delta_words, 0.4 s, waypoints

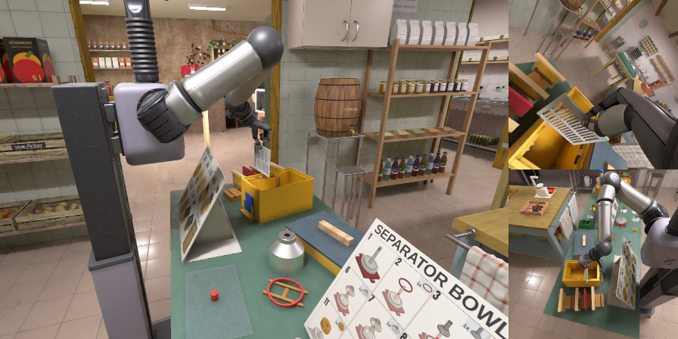R 26 263 980, 6 100 2, 90 -6 43, 0, tips 13 33 104, 14 46 105, 5 37 55, -8 35 49. Base. Camera 517, 0 34 94, 100 1 0

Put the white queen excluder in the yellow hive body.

R left 12 down 14 near 54 cw 1t500506498i501493497m500500500r500500500 B500500500
